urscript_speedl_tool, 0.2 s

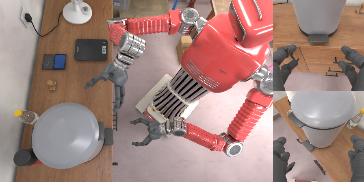R -59 670 211, -41 74 -54, -79 0 61, 126, tips 19 -74 147, 18 74 147, -18 74 147, -18 -74 147. L 94 930 95, -82 56 -8, -9 0 100, 92, tips 18 54 147, 18 -53 147, -18 -53 147, -18 53 146. Camera 1065, 10 94 33, 99 -11 0

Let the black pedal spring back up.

speedl(in_tool([-0.002, 0.000, -0.005, 0.00, 0.00, 0.00]), a=5) # right
rq_move(0) # right
set_thumb([0.000, 0.000, 0.000]) # right
set_index([0.000, 0.000, 0.000]) # right
set_middle([0.000, 0.000, 0.000]) # right
set_ring([0.000, 0.000, 0.000]) # right
speedl(in_tool([0.006, -0.001, 0.005, 0.00, 0.00, 0.00]), a=5) # left
rq_move(30) # left
set_thumb([0.000, 0.036, 0.001]) # left
set_index([0.000, -0.035, 0.002]) # left
set_middle([0.000, -0.032, 0.002]) # left
set_ring([0.000, 0.038, 0.002]) # left
